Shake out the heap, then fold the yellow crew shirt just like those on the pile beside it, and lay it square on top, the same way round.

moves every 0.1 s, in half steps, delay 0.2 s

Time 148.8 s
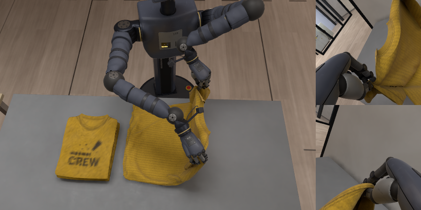C561 R539775338538586466532454417000t516539625i523550625m508549626r488547622l472549609e443744415 L540775427510599490435514574000t512456622i524448626m504444625r488451622l472450609e588694468

R443500490502508500500 L471500490500508500500 B500500523
R443500490502510500500 L469500490500510502500 B500500524
R441500490500510500500 L469500488500510502500 B500500524
R441500490500508500500 L469498488500510500500 B500500524
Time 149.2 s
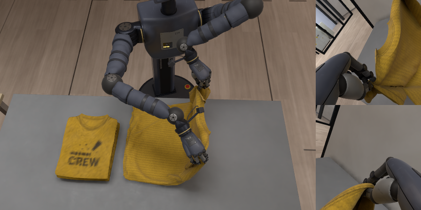C561 R540775338538586467532454417000t516539625i523550625m508549626r488547622l472549609e442744412 L541775427510599490434514574000t512456622i524448626m504444625r488451622l472450609e588694472

R439500489500508500500 L467498489500510500500 B500500524
R439498489500510500500 L467500489500508500500e477498491 B500500525
R439498489500510502500 L469500488500508500500e477498491 B500500525
R439500489500510502500 L469500490500510500500e479500489 B500500525
